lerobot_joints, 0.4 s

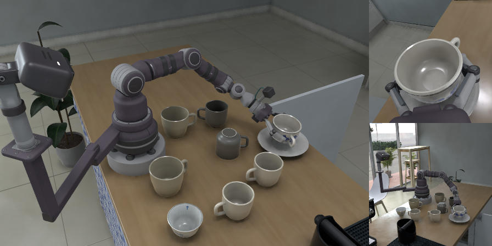R joints -59 83 -22 62 36 8 -123, 403 191 58, 88 -16 -46, -18 -98 0, 80. Camera 395 -651 654, -29 76 -58, 94 35 -1
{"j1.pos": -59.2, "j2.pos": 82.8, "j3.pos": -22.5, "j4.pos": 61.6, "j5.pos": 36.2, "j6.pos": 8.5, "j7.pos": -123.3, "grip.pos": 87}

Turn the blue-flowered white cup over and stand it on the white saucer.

{"j1.pos": -59.3, "j2.pos": 82.0, "j3.pos": -23.0, "j4.pos": 68.2, "j5.pos": 34.6, "j6.pos": -1.3, "j7.pos": -121.9, "grip.pos": 81}
